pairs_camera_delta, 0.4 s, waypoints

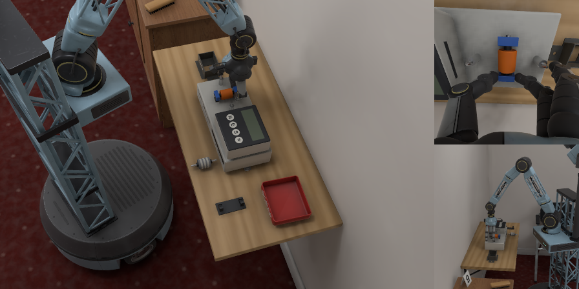R 67 -200 1700, -4 54 84, -27 -81 51, 32, tips 0 -29 175, 30 94 177, 0 27 177, -30 95 176. Camera 2230, 3 -54 -84

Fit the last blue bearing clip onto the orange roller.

position x=+0 y=-12 z=-7 rotation rx=+0.2 ry=+0.1 rz=-0.7 grip=+32 thumb thumb_x=+0 thumb_y=-17 thumb_z=+1 index index_x=+0 index_y=+24 index_z=-14 middle middle_x=+0 middle_y=+17 middle_z=+1 ring ring_x=+0 ring_y=+22 ring_z=-13
